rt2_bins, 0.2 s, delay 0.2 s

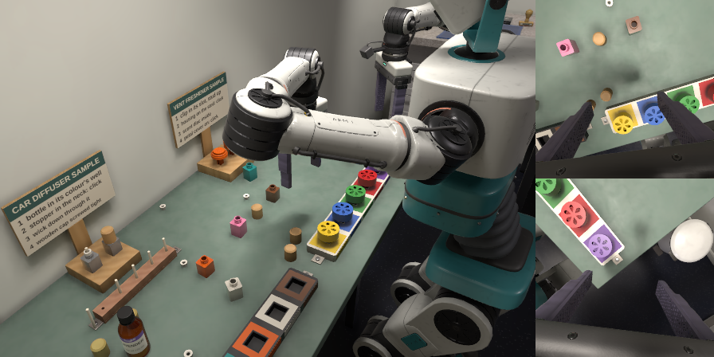R 301 -180 968, 0 0 -100, 74 -68 0, 100. L 346 189 970, 0 0 -100, -8 -100 0, 100. Base. Camera -109 881 1538, 51 -64 -58, -80 -60 -5

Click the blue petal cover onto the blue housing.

1 128 128 128 128 128 128 55 128 128 128 128 128 128 55 128 128 128
